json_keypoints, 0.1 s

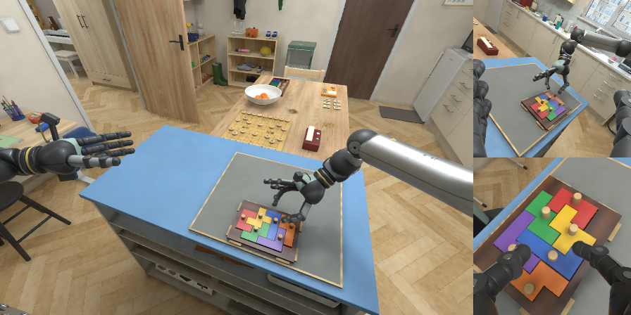R 536 -11 953, -38 63 -68, 83 55 4, 42, tips 0 -31 145, 23 103 129, 0 29 147, -23 100 131. L 422 384 1194, 53 -85 -7, -78 -51 35, 126, tips 0 76 145, 23 -74 147, 0 -74 147, -23 -74 147. Camera 136 25 1492, 73 20 -65, 26 -96 0
{"right": {"points": [581.8, -86.3, 1034.4, 510.0, -27.8, 952.0, 561.8, 6.5, 954.7], "thumb": [0.0, -31.2, 145.1], "index": [23.0, 102.6, 129.0], "middle": [0.0, 28.6, 146.8], "ring": [-23.0, 100.4, 131.2]}, "left": {"points": [358.9, 485.4, 1202.7, 364.5, 346.1, 1219.7, 479.2, 421.2, 1169.1], "thumb": [0.0, 75.8, 144.9], "index": [23.0, -74.1, 146.5], "middle": [0.0, -74.1, 146.5], "ring": [-23.0, -74.1, 146.5]}}

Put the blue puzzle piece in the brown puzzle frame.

{"right": {"points": [570.9, -122.8, 1057.2, 500.3, -56.0, 977.3, 568.2, -23.1, 980.5], "thumb": [0.0, -38.2, 144.8], "index": [23.0, 102.4, 129.1], "middle": [0.0, 35.2, 146.4], "ring": [-23.0, 102.7, 128.8]}, "left": {"points": [358.9, 484.9, 1203.0, 364.6, 345.5, 1219.7, 479.3, 420.7, 1169.4]}}
